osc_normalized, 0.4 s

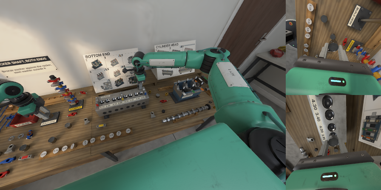R 625 -173 983, 0 0 -100, 100 0 0, 34. L 566 404 992, 0 -1 -100, 99 13 0, 34. Base. Camera 130 -25 1473, 62 -22 -76, -33 -94 0

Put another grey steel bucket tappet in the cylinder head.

[-0.005, -0.022, -0.051, 0.013, 0.000, -0.032, 0.61, 0.000, 0.000, 0.000, 0.000, 0.000, 0.000, 0.60, 0.000, 0.000, 0.000]
